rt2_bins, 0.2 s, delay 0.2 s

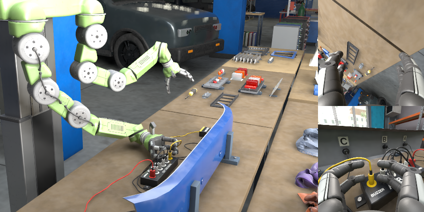R 554 41 66, 88 -47 1, -47 -88 -1, 26, tips 18 -21 131, 18 21 130, -18 21 131, -18 -21 131. L 351 664 177, 28 50 -82, -80 -35 -49, 126, tips 18 74 147, 18 -74 147, -18 -74 147, -18 74 147. Base. Camera 1043 -1250 705, -37 88 -31, 92 40 2

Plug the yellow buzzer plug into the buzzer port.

0 121 132 129 129 132 128 207 128 128 128 128 128 128 128 128 128 128 128 128 128 128 128 128 128 128 0 128 128 128 128 128 128 128 128 128 128 128 128 128 128 128
